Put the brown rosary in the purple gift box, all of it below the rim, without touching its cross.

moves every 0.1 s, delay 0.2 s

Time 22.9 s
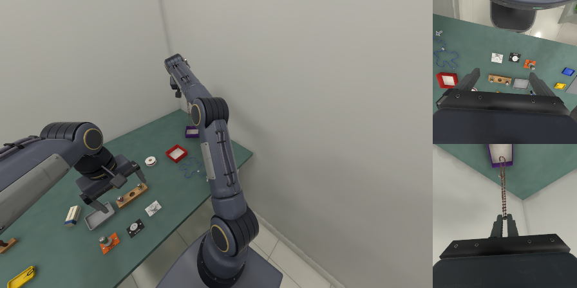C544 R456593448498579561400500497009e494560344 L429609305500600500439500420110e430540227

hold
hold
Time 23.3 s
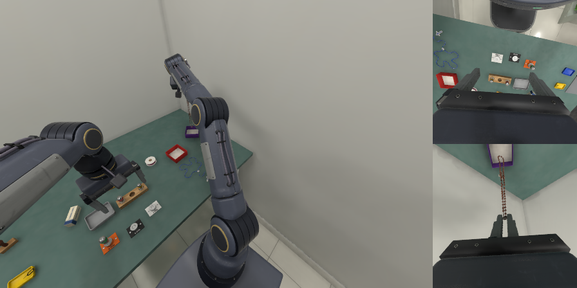C544 R456593448498579561400500497009e494560344 L429609305500600500439500420110e430540227

hold
hold
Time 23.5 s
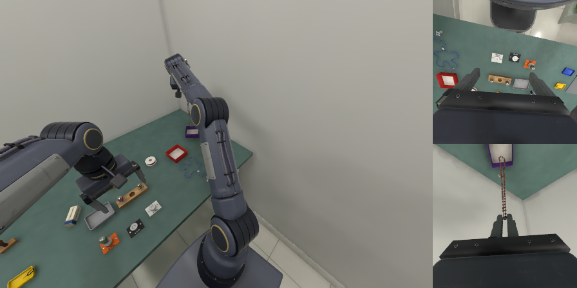C544 R456593448498579561400500497009e494560344 L429609305500600500439500420110e430540227

hold
hold
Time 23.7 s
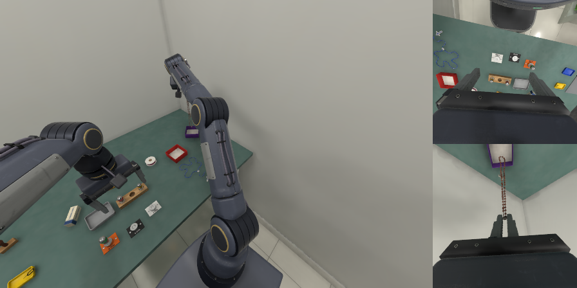C544 R456593448498579561400500497009e494560344 L429609305500600500439500420110e430540227

hold
hold
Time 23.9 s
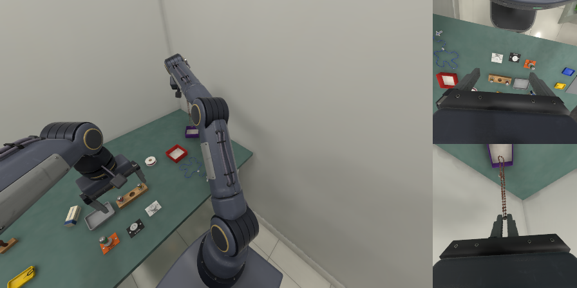C544 R456593448498579561400500497009e494560344 L429609305500600500439500420110e430540227

hold
hold
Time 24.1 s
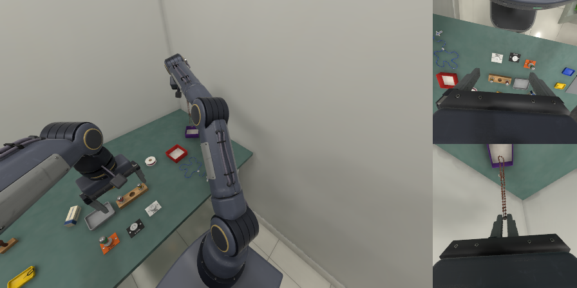C544 R456593448498579561400500497009e494560344 L429609305500600500439500420110e430540227

R500500499
R501506498498500500500
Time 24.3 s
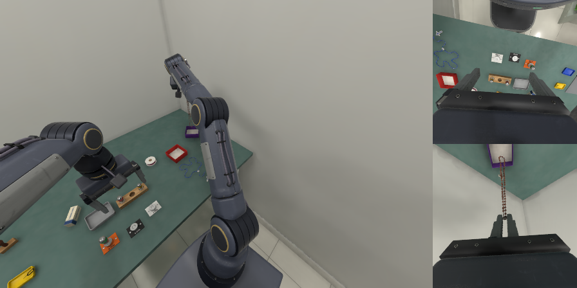C544 R456593448498579561400500497009e494560344 L429609305500600500439500420110e430540227

R501515498496500500500
R500526496495500500500
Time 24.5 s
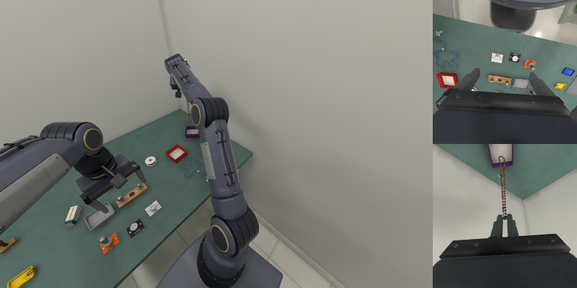C544 R456593448498579561400500497009e494560344 L429609305500600500439500420110e430540227

R499535494495500500500
R498540492495500500500
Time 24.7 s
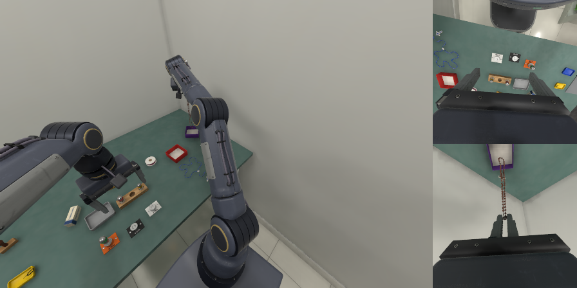C544 R456596448498581559400500497009e494561345 L429609305500600500439500420110e430540227

R498539491495500500500
R500536490495500500500
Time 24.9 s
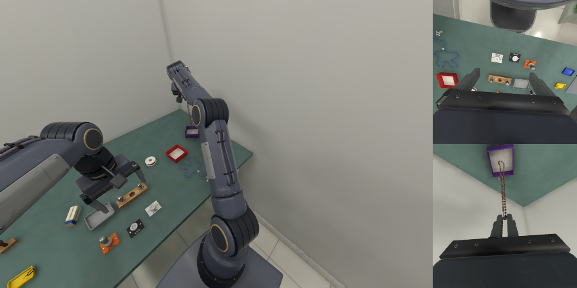C544 R456604447498583556400500497009e494561345 L429609305500600500439500420110e430540227

R502533491495500500500
R507526495495500500500
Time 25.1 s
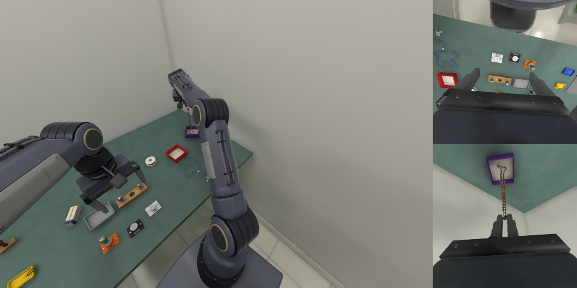C544 R455613446498585553400500497009e494562346 L429609305500600500439500420110e430540227

R511520500495500500500
R513516507495500500500
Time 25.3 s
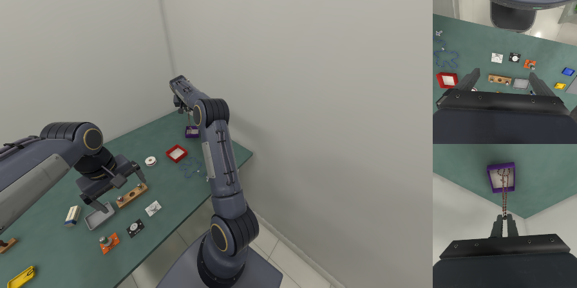C544 R456620444499587550400500497009e495562346 L429609305500600500439500420110e430540227

R511515512495500500500
R502516514495500500500
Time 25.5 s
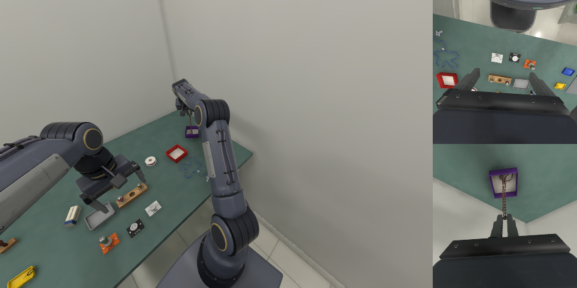C544 R458625444499589546400500497009e495564348 L429609305500600500439500420110e430540227

R491518512496500500500
R484525507497500500500
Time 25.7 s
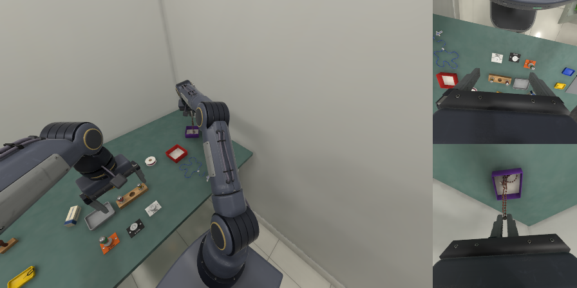C544 R460629447499590543400500497009e495568351 L429609305500600500439500420110e430540227

R482530500498500500500
R485533492496500500500
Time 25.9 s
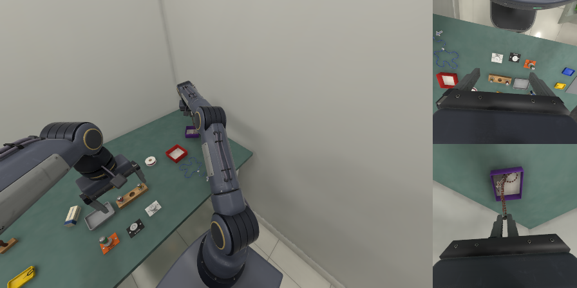C544 R459633450499592540400500497009e492575355 L429609305500600500439500420110e429540227

R491532486494500500500
R498526484493500500500
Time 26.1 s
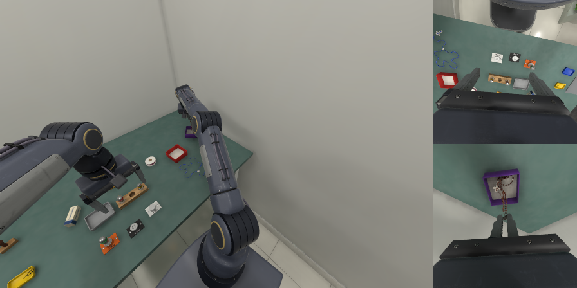C544 R455639450499593538400500497009e489580357 L429609305500600500439500420110e430540227

R502519485495500500500
R502510490497500500500
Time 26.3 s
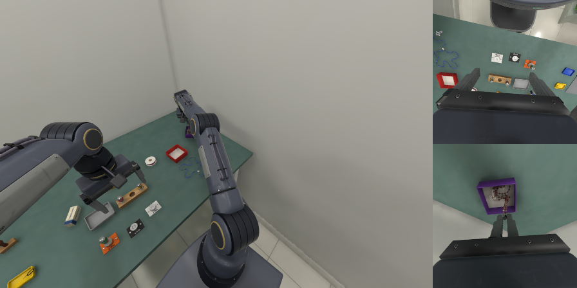C544 R453647448499594534400500497009e488582358 L429609305500600500439500420110e430540227

R501502495
hold
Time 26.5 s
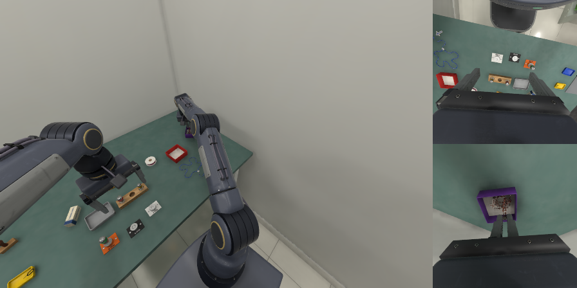C544 R453651445499596530400500497009e488582358 L429609305500600500439500420110e430540227

hold
R501501506
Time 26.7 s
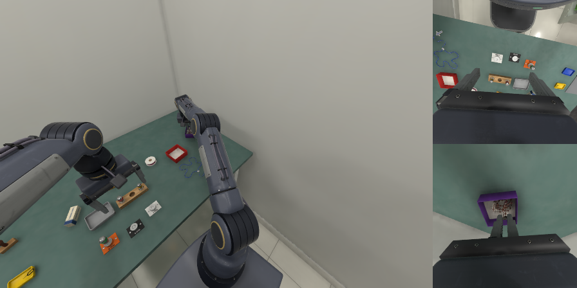C544 R453652444499596529400500497009e489582358 L429609305500600500439500420110e430540227

R501504513
R501512516
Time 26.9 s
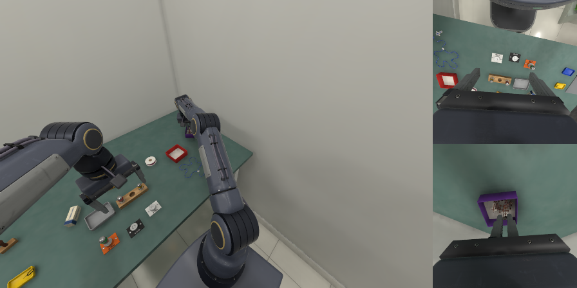C544 R453652444499596529400500497009e489582358 L429609305500600500439500420110e430540227

R501516514
R501518509
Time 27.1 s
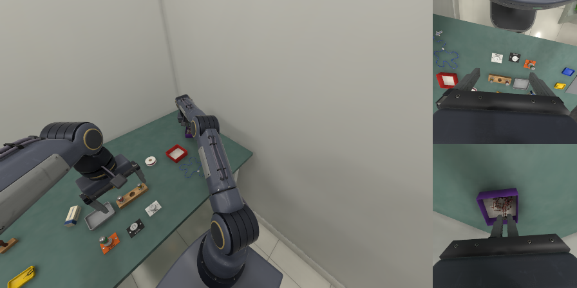C544 R453653447499596528400500497009e487587360 L429609305500600500439500420110e430540227

R501516504
R500509501
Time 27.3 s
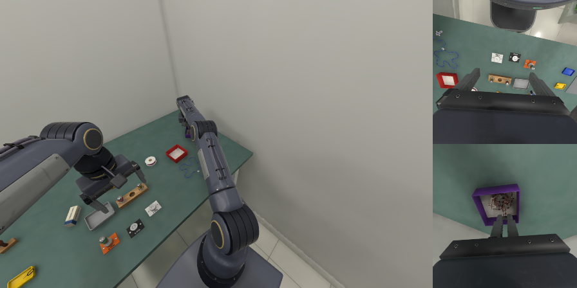C544 R453657450499596528400500497009e486594362 L429609305500600500439500420110e430540227

hold
hold
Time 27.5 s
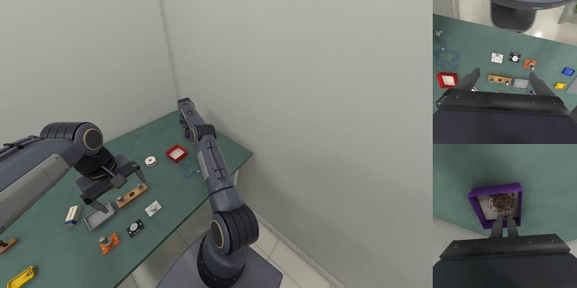C544 R453661452499596528400500497009e485598363 L429609305500600500439500420110e430539227

hold
R501499498500500500515
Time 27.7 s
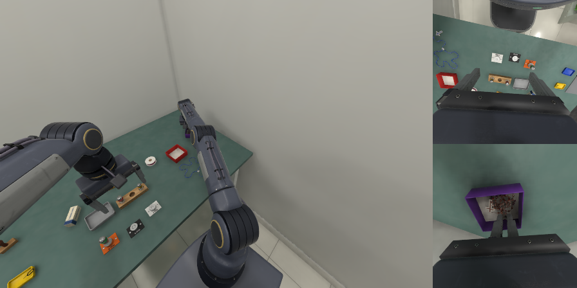C544 R453662452499596528400500497009e485600363 L429609305500600500439500420110e430539227

hold
hold
R500498498
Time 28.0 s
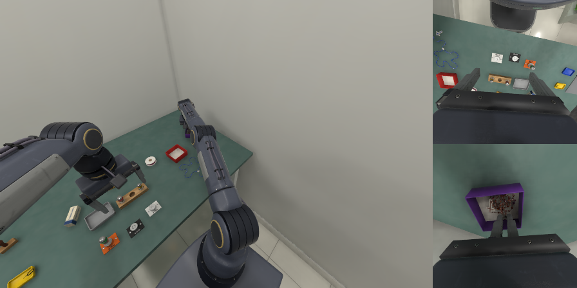C544 R453662452499596528400500497009e485599363 L429609305500600500439500420110e430540227

hold
hold
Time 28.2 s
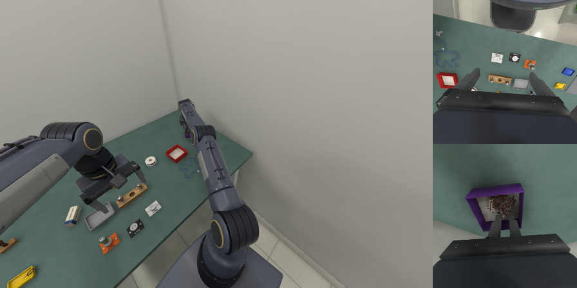C544 R453662452499596528400500497023e485599363 L429609305500600500439500420110e430540227

hold
hold
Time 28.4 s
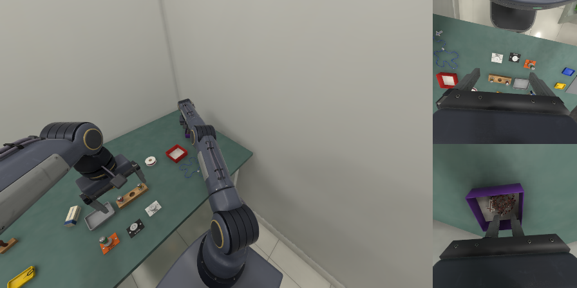C544 R453662452499596528400500497024e485599363 L429609305500600500439500420110e430540227

R500488498
R500476496
R501463493
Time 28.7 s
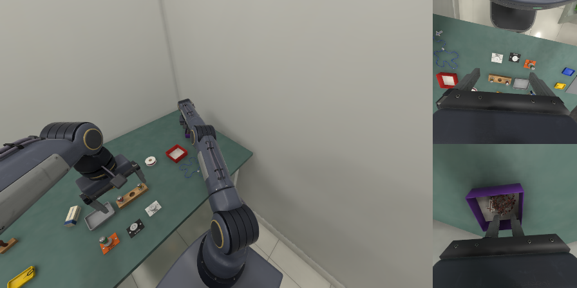C544 R453662452499596528400500497024e485599363 L429609305500600500439500420110e430540227

R501458488
R501455485
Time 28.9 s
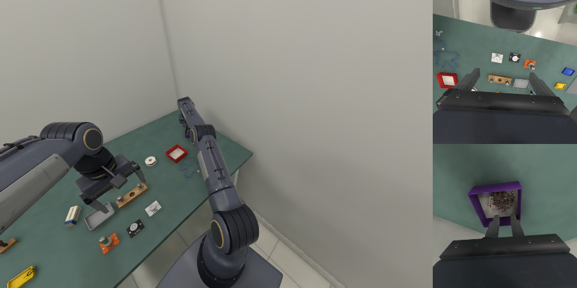C544 R453657452499596528400500497024e485597363 L429609305500600500439500420110e430539227

R501457483
R500464484
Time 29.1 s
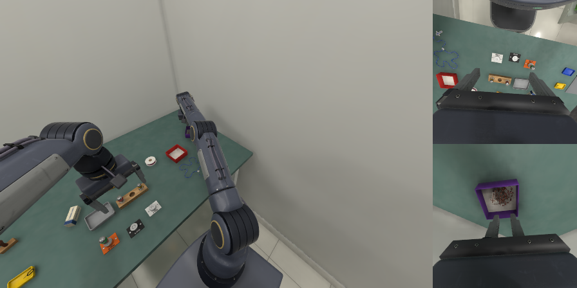C544 R453649450499596529400500497024e486591361 L429609305500600500439500420110e430539227

R501472486
R501485491
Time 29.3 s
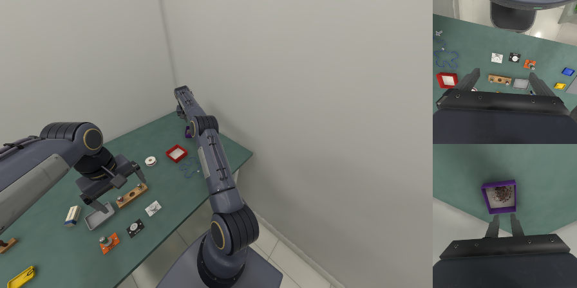C544 R454639447499596529400500497024e487584358 L429609305500600500439500420110e430540227

hold
R500499499
